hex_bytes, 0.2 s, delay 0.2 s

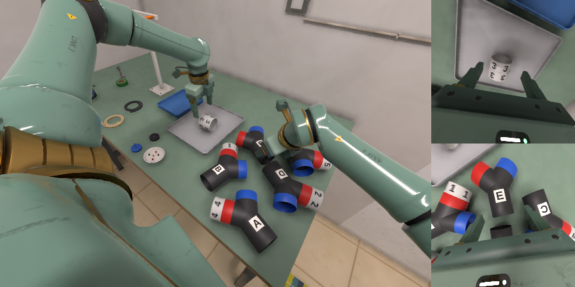R 176 416 372, -7 87 49, 90 -16 41, 86. L -50 409 575, 5 100 7, 54 -8 84, 82. Camera 508, 0 73 68, 100 0 0

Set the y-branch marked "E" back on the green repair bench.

7EE7A77608157FA80F37B84178D77C80080080041A
